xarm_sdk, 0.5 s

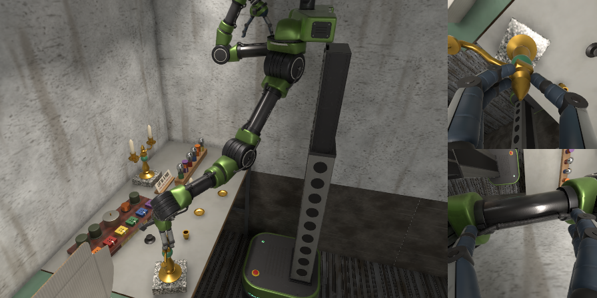R 269 -207 1615, 0 0 -100, 100 0 0, 126, tips 0 -75 146, 12 74 147, -12 74 147. L 416 684 1013, 0 0 -100, 70 -71 0, 22, tips 0 19 146, 12 -18 147, -12 -21 147. Base. Camera -22 1383 1854, 25 -83 -49, -96 -28 -1
right.set_servo_cartesian([269.1, -206.8, 1614.9, -179.9, 0.1, 90.0])
right.set_gripper_position(850)
right.move_thumb(0.0, -74.8, 145.6)
right.move_index(11.5, 73.6, 146.7)
right.move_middle(-11.5, 73.6, 146.7)
left.set_servo_cartesian([416.5, 684.2, 1012.7, -180.0, 0.0, 44.7])
left.set_gripper_position(147)
left.move_thumb(0.0, 19.2, 145.7)
left.move_index(11.5, -17.9, 147.0)
left.move_middle(-11.5, -21.5, 146.6)
base.move(0.0, 0.0, 0.0)

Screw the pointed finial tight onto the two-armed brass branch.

right.set_servo_cartesian([269.4, -206.7, 1614.9, -179.9, 0.0, 90.0])
left.set_servo_cartesian([416.1, 683.2, 1012.4, -179.9, 0.2, 35.8])
left.set_gripper_position(21)
left.move_thumb(0.0, 4.2, 138.2)
left.move_index(11.5, -2.4, 141.1)
left.move_middle(-11.5, -7.5, 142.1)
base.move(-0.1, -0.1, 0.0)
